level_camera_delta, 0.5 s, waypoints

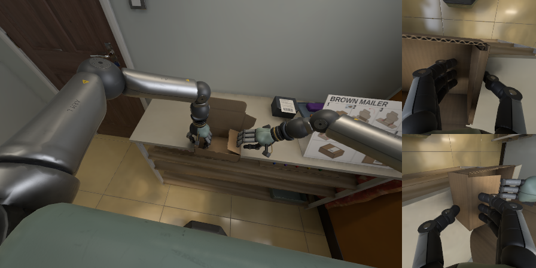R 198 570 383, -65 73 20, -73 -67 11, 35, tips 0 -27 145, 23 26 146, 0 25 147, -23 26 147. L -10 621 430, -2 100 1, -98 -2 19, 46, tips 0 32 145, 23 -30 146, 0 -31 146, -23 -30 146. Base. Head 10 52. Camera 1442, 0 79 61, 100 0 0

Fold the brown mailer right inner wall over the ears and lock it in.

R482519502491502463501t500500500i500500501m500501500r500500499 L498508500501500502502t500500500i500493501m500499501r500500500 E499500
